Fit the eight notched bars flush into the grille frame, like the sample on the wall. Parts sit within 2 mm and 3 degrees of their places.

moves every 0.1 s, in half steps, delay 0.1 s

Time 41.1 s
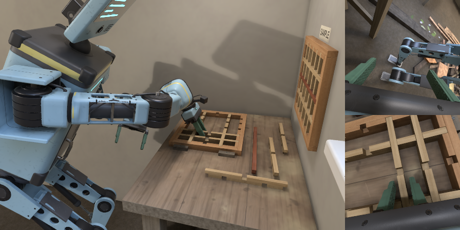C523 R533632501546587483468499405030e485577437 L448649511480571433409461486110e396630587

R498442488500502500500
R491436459500506500500
R484444428500510500500
R483458408500510500500e518474410
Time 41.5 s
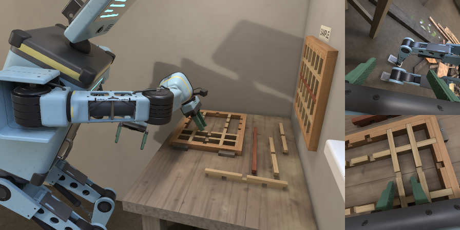C523 R532622497546587482466499406034e487572433 L448649511480571433409461486110e396630587

R480476400500510502500
R478490398500510502500
R477500396500510502500
R477504394500510502500e493482404
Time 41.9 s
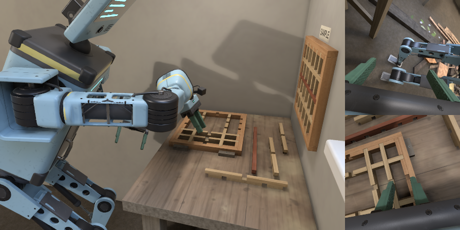C523 R527615476545587480459500409034e490569412 L448649511480571433409461486110e395630587

R477504394500510502500e487474405
R477502396498510502500e481488408
R477504396499510504500e473502407
R480502398500512502500e467500408
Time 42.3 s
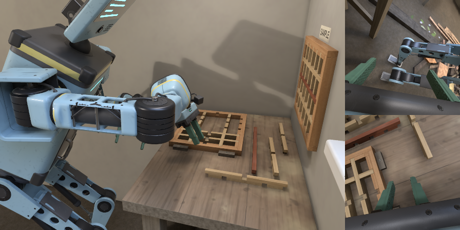C523 R522616453543587477453500412034e487566390 L448649511480571433409461486110e395630587

R480502398500510502500e462496413
R478504398500510502500
R478502398500510502500
R478502398500510502500
